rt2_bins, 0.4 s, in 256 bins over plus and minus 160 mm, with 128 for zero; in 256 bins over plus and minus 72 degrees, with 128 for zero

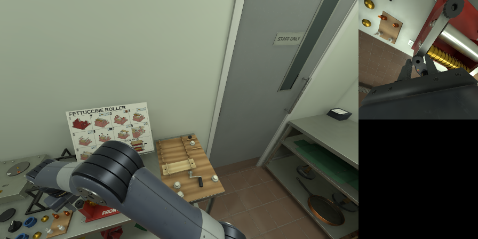R 353 482 145, 0 0 -100, 74 -67 0, 35. Base. Camera 25 134 749, 78 -20 -59, -25 -97 0

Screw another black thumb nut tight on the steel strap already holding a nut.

0 128 128 128 128 128 219 173 128 128 128
